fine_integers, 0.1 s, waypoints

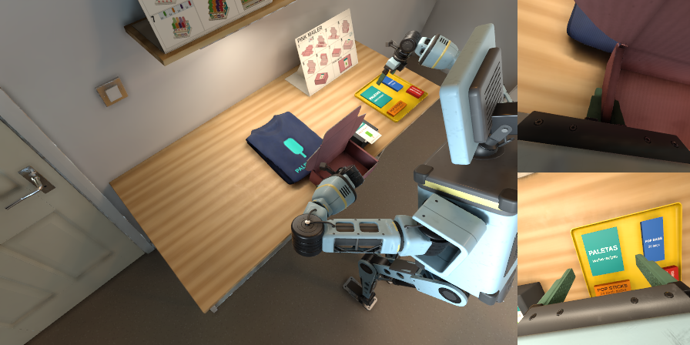R 619 -459 136, 16 1 -99, 1 -100 -1, 110. L 448 191 27, 46 0 -89, 0 -100 0, 9. Base. Camera 168 800 1090, 40 -36 -84, -67 -74 0
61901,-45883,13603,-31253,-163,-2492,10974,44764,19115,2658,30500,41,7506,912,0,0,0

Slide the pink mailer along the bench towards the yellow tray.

61553,-45615,11144,-31282,-98,-2601,10974,45685,19154,2639,30403,-173,7500,42,0,0,3
